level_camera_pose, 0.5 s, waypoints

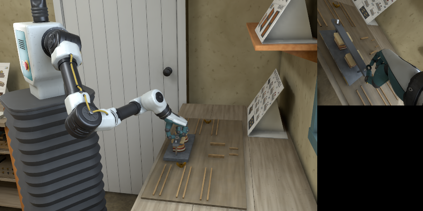R 59 576 1227, 0 100 0, 96 0 29, 7, tips 18 31 107, 18 61 107, 7 45 63, -10 43 56, -22 42 51. Base. Camera 1486, -1 32 95, 100 4 0
R515644557500600500596500529007t500500500i500500500m500500500r500500500l500500500 B500500500

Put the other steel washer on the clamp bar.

R514645557500600500596500529000t500504498i501495497
